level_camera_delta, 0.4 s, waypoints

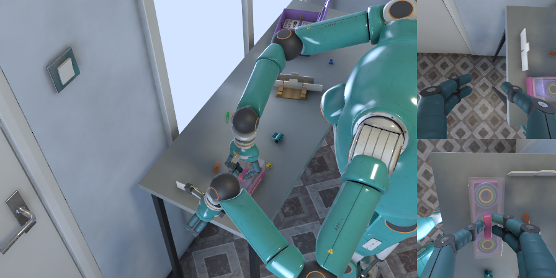R -10 1308 1015, -6 100 1, -87 -6 50, 10, tips 0 -11 144, 12 16 146, -12 15 146. L -134 1269 835, -34 91 23, 56 0 83, 50, tips 0 34 145, 12 -33 146, -12 -33 146. Base. Camera 1396, -7 75 66, 100 9 0

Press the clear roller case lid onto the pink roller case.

R501482502500500500513t500491501i500507500m500507500 L500498500500500500501t500500500i500500500m500501500 B500500500
